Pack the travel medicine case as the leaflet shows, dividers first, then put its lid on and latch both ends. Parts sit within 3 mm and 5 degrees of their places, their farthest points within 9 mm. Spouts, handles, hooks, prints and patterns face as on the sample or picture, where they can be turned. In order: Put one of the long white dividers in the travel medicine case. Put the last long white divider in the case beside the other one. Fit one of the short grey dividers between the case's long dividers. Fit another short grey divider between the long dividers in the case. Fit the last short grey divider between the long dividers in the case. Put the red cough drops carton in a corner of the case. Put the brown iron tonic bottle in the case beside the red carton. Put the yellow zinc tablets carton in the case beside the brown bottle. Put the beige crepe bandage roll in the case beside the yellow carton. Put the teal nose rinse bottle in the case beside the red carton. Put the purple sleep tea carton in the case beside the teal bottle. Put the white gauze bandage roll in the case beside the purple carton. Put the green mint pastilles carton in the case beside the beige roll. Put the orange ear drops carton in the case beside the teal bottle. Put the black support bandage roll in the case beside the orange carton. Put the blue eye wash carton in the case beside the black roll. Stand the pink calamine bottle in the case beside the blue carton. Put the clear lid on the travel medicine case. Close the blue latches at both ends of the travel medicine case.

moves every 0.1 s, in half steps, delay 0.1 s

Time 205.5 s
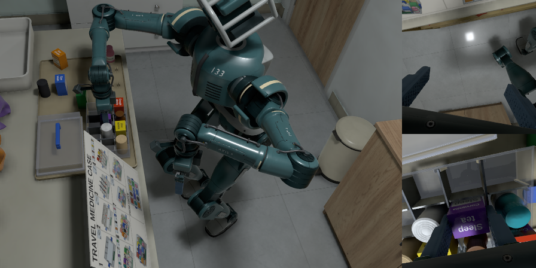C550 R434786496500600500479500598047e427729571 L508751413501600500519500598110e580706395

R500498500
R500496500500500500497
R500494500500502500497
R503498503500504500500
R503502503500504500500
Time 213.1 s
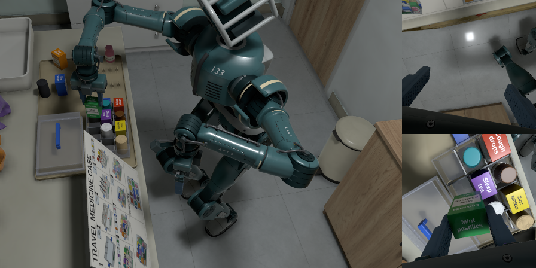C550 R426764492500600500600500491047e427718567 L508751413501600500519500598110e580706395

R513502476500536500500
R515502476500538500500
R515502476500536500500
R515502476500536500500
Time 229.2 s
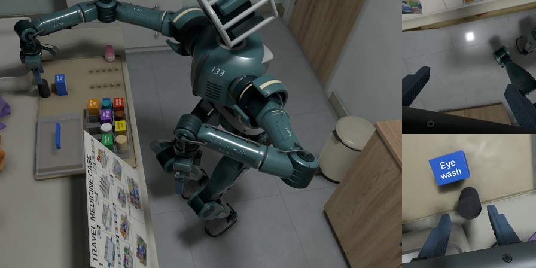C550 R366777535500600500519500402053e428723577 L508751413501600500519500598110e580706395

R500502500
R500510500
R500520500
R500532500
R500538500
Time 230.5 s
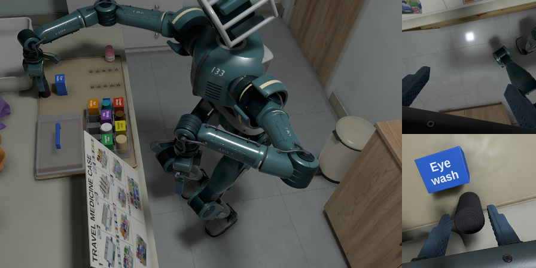C550 R366787535500600499518499402053e428727577 L508751413501600500519500598110e580706395

hold
R500498500
R500486500
R500468500500500500496
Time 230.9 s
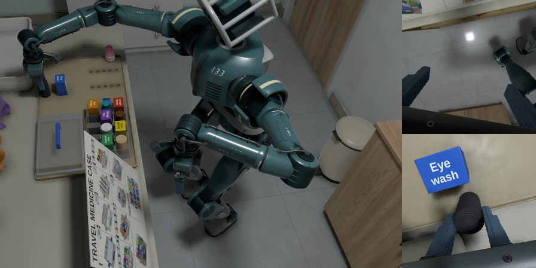C550 R366787535500600499518499402039e428727577 L508751413501600500519500598110e580706395

R500440500
R500418500
R505406496
R515410488
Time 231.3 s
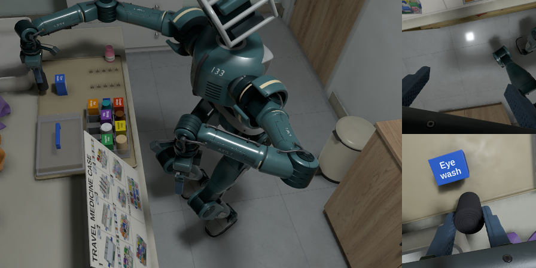C550 R366775535500600499518499402038e428722578 L508751413501600500519500598110e580706395

R541440471
R566472452
R578496443
R582506442
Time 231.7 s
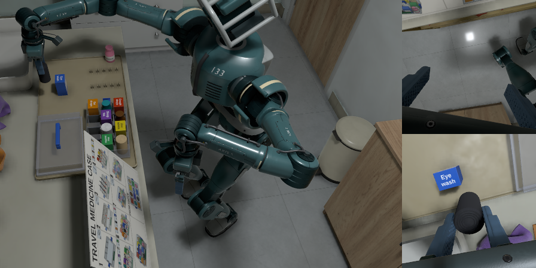C550 R374761529499600500518500402038e429717580 L508751413501600500519500598110e580706395

R583510441e503496508
R583510441
R582510442
R581510440
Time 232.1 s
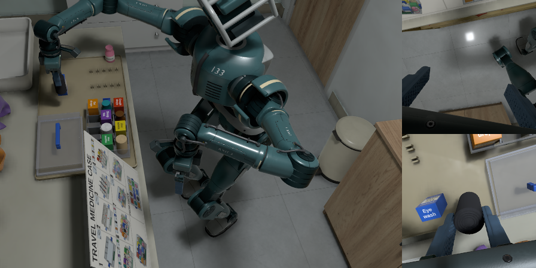C550 R392763517499600500518500402038e430716581 L508751413501600500519500598110e580705395

R581510440
R580508443
R577508446
R570508450e496490465
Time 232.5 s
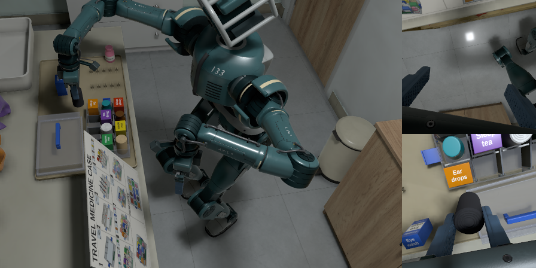C550 R410765504499600500518500402038e429716576 L508751413501600500519500598110e580706395

R554506460
R535502473
R517502488
hold
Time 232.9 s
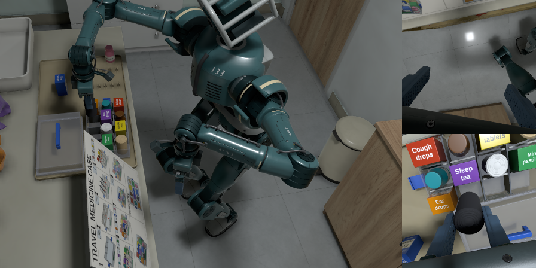C550 R422766495500600500518500402038e428715570 L508751413501600500519500598110e580706395

R500500500
hold
R500502500
R498516501
R498534501
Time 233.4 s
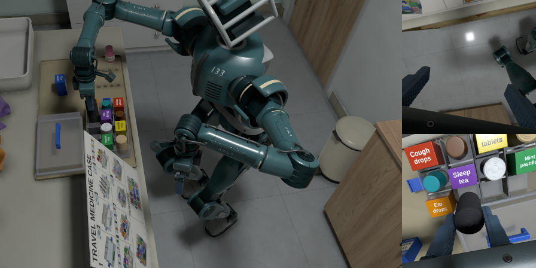C550 R423767494500600499518499402038e428715570 L508751413501600500519500598110e580706395

R500550500
R500558500498500501500
R501560502
R501552502
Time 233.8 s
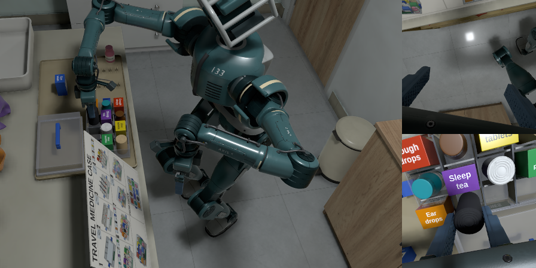C550 R423778495500600499518499402038e427719570 L508751413501600500519500598110e580706395

R500540500
R500528500500500500510
R500514500500500500506
R500504500
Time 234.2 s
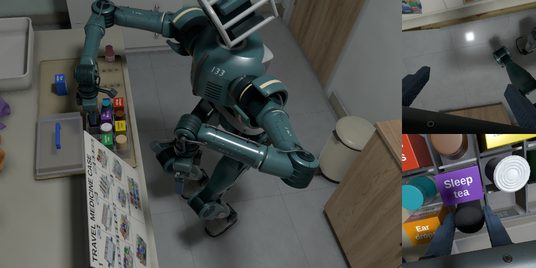C550 R423786495500600499518499402045e427723570 L508751413501600500519500598110e580706395

hold
R500500500
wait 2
R500478500
R497454503
R486442515
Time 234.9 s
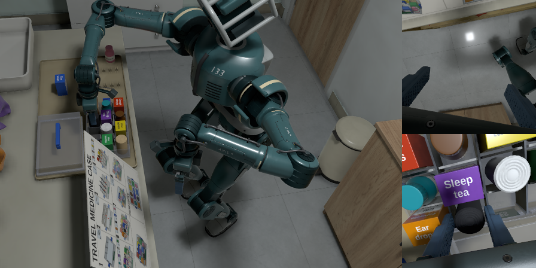C550 R423785495500600499518499402044e427723570 L508751413501600500519500598110e580706395

R474446530500500500518
R456468549500498500500
R441492567
R434504574502498499500e513500555
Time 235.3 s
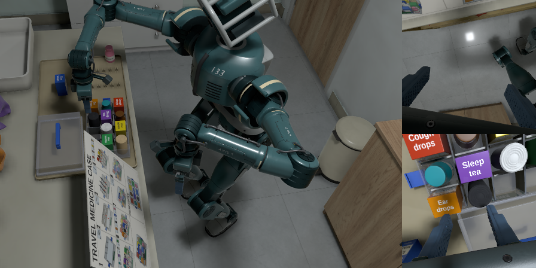C550 R417774501499600499519499402056e428719576 L508751413501600500519500598110e580706395

R435506575
R436504573500498500500
R434506574
R434506574501498502500
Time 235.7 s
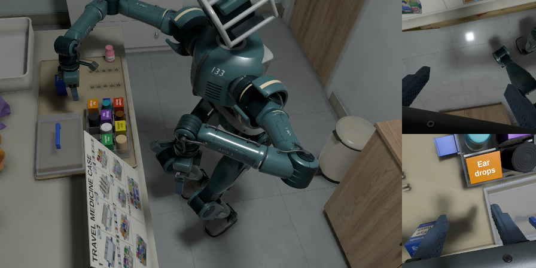C550 R403775517500600499520499402062e431720587 L508751413501600500519500598110e580706395

R436506573
R438504572502498499500
R444504566502498499500
R458504549501498502500
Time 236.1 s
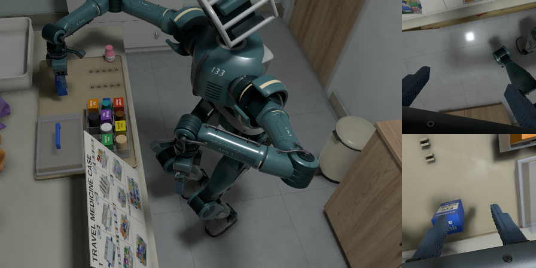C550 R389776534500600499521499402062e433722594 L508751413501600500519500598110e580706395

R471502531
R486500515
hold
R500500500
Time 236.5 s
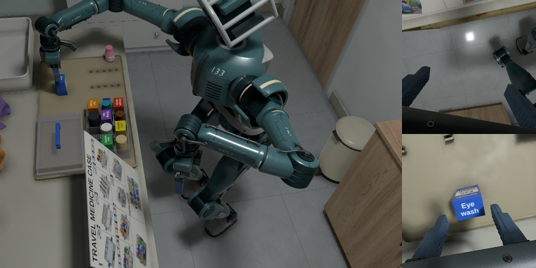C550 R382776541499600499522500403062e434723596 L508751413501600500519500598110e580706395

hold
R500502500
R500512500
R500524500
R501534502
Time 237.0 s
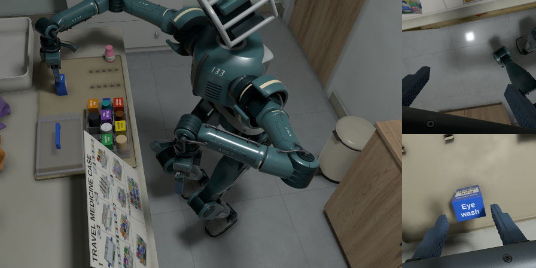C550 R382778541499600500522500403062e434723596 L508751413501600500519500598110e580706395

R500538500e500506500
R500534500e499500498
R500528500e500504500
R500516500
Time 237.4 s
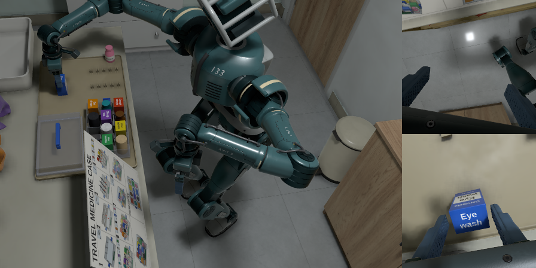C550 R382786542499600500522500402062e434724595 L508751413501600500519500598110e580706395

hold
hold
R500498500500500500482
hold
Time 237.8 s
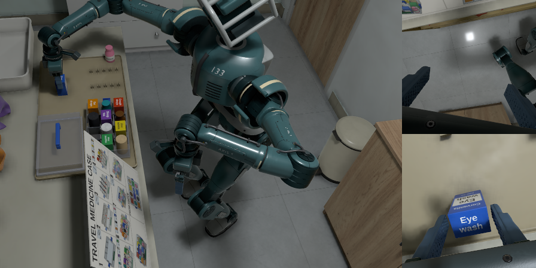C550 R382787542499600500522500403062e434725595 L508751413501600500519500598110e580706395

hold
hold
R500498500
R500484500500500500497
R500464500500500500497
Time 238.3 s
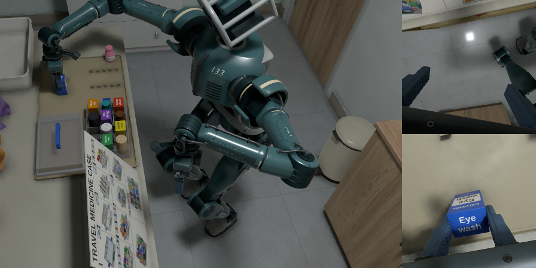C550 R382787542499600500522500403047e434725595 L508751413501600500519500598110e580706395

R500436500500500500497
R501414497
R507402489
R517408477
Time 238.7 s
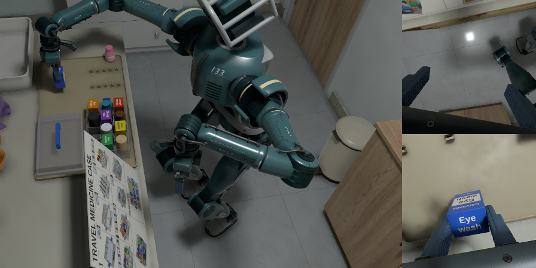C550 R382774542499600500522500403047e434722596 L508751413501600500519500598110e580706395

R534444452
R550480425
R557502415500502500500e489488468
R561508413
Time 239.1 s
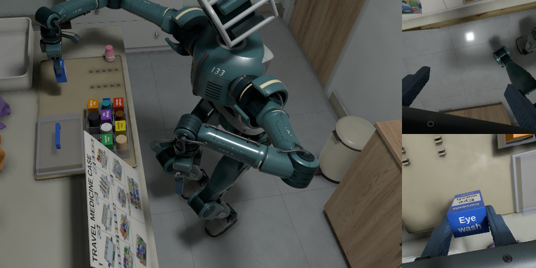C550 R389761531499600500522500403047e433718592 L508751413501600500519500598110e580706395

R562508415499502498500
R561508413499502498500
R560508416
R560508416500502500500
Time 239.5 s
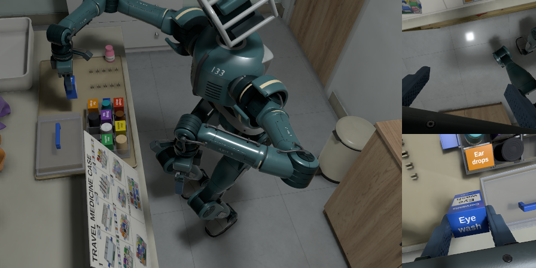C550 R402763512499600500520500402047e430716582 L508751413501600500519500598110e580706395

R559510414
R560510416e494490432
R558508418500502500500
R554506424
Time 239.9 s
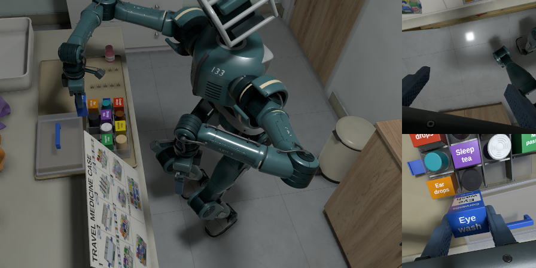C550 R416765494499600500520500402047e428715568 L508751413501600500519500598110e580706395

R541506441
R527502461497502499500
R512500481
hold
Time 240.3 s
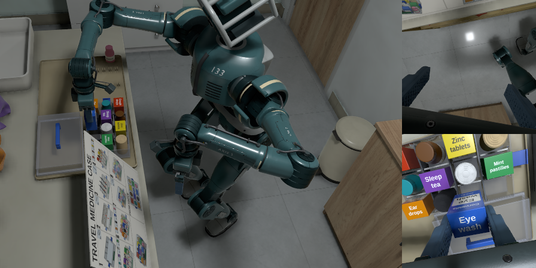C550 R425766481500600500518500402047e428714556 L508751413501600500519500598110e580706395

hold
hold
R500516500
R500536500
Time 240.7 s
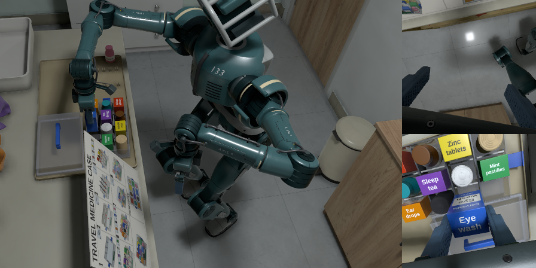C550 R425766480500600499518499402047e428714555 L508751413501600500519500598110e580706395

R498552501
R499560503501500502500
R501560502
R500552500
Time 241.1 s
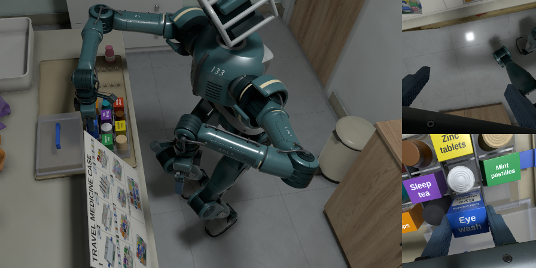C550 R425778480499600500518500402047e427719555 L508751413501600500519500598110e580706395

R500540500
R500530500500500500506
R500514500
hold
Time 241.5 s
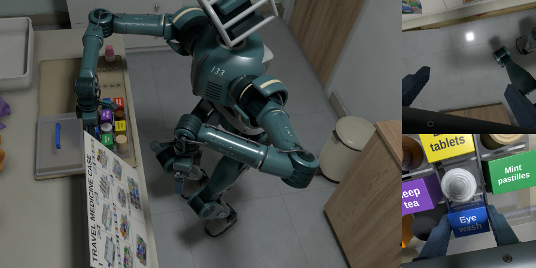C550 R425786480499600500518500402053e427723555 L508751413501600500519500598110e580706395

hold
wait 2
R500478500
R499454503
R499440522
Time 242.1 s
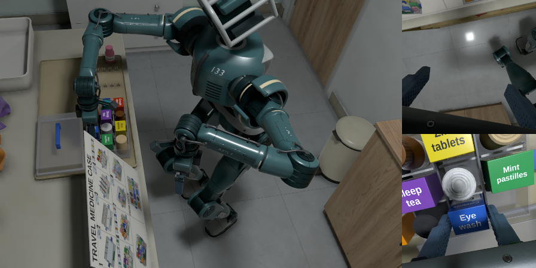C550 R425783480499600499518500402053e427723555 L508751413501600500519500598110e580706395

R499442547500500500491
R499464577e502478573
R498490598
R497502607
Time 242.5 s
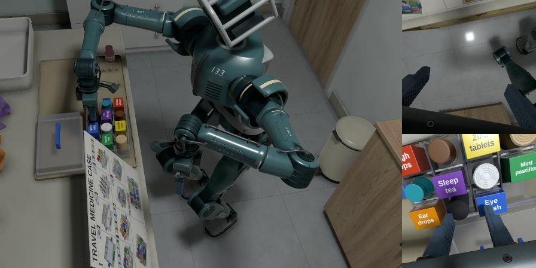C550 R425774493499600499518499402044e427717565 L508751413501600500519500598110e580706395

R497504607
R499504606
R499504606
R497504607
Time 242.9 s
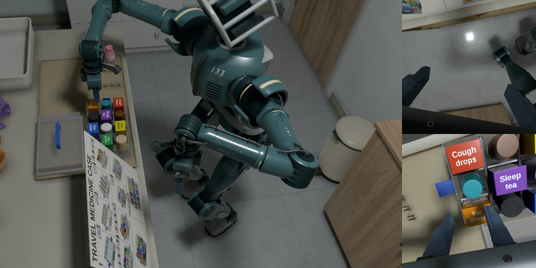C550 R424774516499600499518499402044e431719588 L508751413501600500519500598110e580706395

R496504605
R497502607
R497502607
R498504604
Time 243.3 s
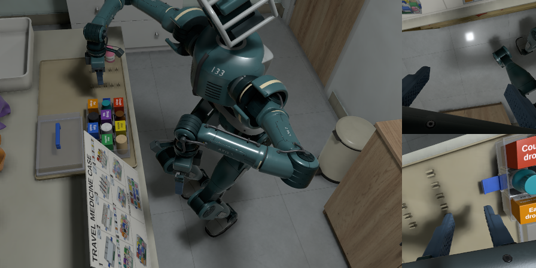C550 R424775540499600499518499402044e443724610 L508751413501600500519500598110e580706395

R497504607
R497502607
R497502607
R498504604e579522545
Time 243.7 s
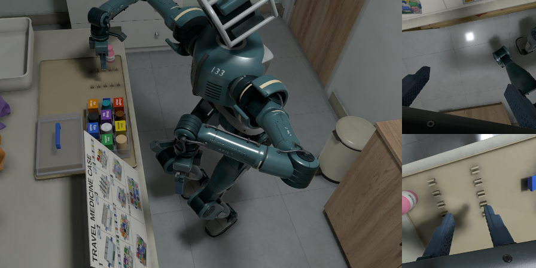C550 R423776563499600499518499402044e460728626 L508751413501600500519500598110e580706395

R498504604e576528537
R496504603
R497502596
R498502575
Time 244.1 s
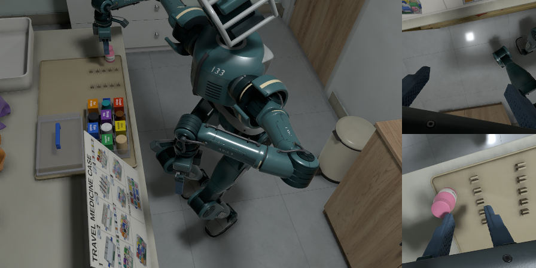C550 R422777586499600499518499402044e477733635 L508751413501600500519500598110e580706395

R499502547
R500500523
hold
hold
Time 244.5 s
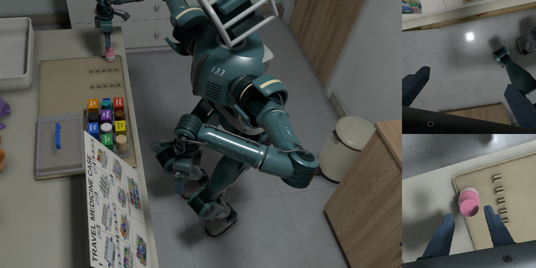C550 R422777595499600499518500402044e484734637 L508751413501600500519500598110e580706395

R499500498499500498500
hold
hold
R500510500
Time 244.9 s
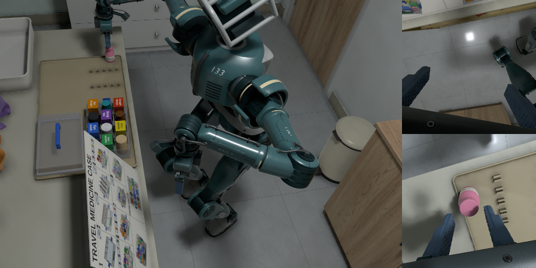C550 R422777595500600499518499402044e483734637 L508751413501600500519500598110e580706395

R500522500
R501532502
R500536500
R500532500e502508499
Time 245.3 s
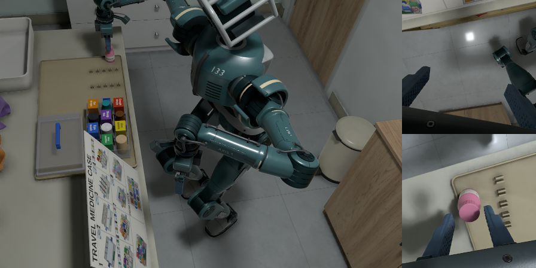C550 R422782595500600499518499402044e484734637 L508751413501600500519500598110e580706395

R500524500e502510499
R500514500e503500501
Re500500500
hold
